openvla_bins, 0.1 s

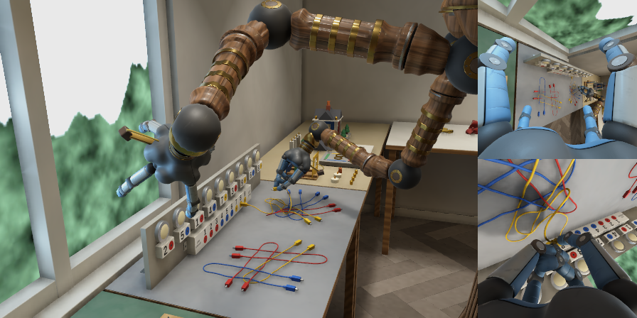R 165 112 1841, -58 81 1, -74 -52 -43, 0, tips 0 18 150, 13 0 177, 0 -24 111, -14 0 178. L -161 24 1006, -32 27 91, -49 -87 8, 195, tips 0 110 179, 110 0 179, 0 -110 179, -110 0 179. Base. Camera 747, -3 -96 -29

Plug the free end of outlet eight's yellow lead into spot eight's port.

131 119 145 128 143 133 0 128 128 128 128 128 128 128 128 128 128 128 128 128 128 128 128 128 128 255 128 128 128 128 128 128 128 128 128 128 128 128 128 128 128
